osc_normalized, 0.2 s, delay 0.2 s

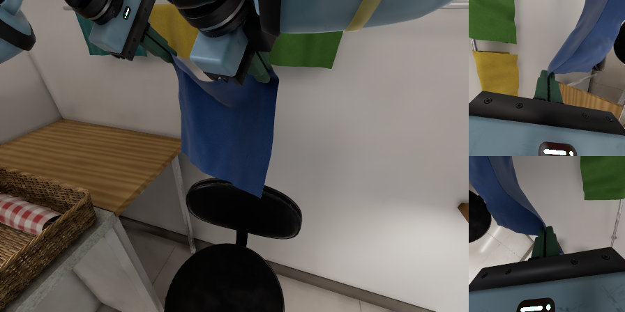R 501 27 1316, 70 -33 -64, 58 -27 77, 2. L 589 217 1321, 70 -32 -64, -58 27 -77, 2. Base. Head 10 35. Camera 169 12 1392, 81 14 -57, 17 -99 0

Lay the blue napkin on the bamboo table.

[0.000, 0.000, 0.000, 0.000, 0.000, 0.000, 1.00, 0.000, 0.000, 0.000, 0.000, 0.000, 0.000, 1.00, 0.027, 0.146, 0.034, 0.000, 0.000]
